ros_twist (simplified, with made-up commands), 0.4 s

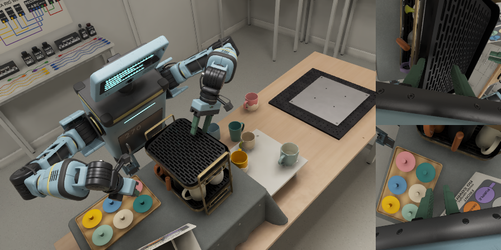R 475 -253 428, -14 30 -94, 84 54 5, 20. L 476 75 480, 1 -52 -86, 0 -86 52, 52. Base. Camera 1087 -352 1237, -61 38 -69, 65 74 -16

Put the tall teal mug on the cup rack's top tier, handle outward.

right_twist: {linear: {x: 0.000, y: 0.000, z: 0.000}, angular: {x: 0.00, y: 0.00, z: 0.00}}
right_gripper: {position: 0.020}
left_twist: {linear: {x: 0.000, y: 0.012, z: 0.020}, angular: {x: 0.03, y: 0.00, z: 0.00}}
left_gripper: {position: 0.052}
cmd_vel: {linear: {x: 0.000, y: 0.000}, angular: {z: 0.000}}
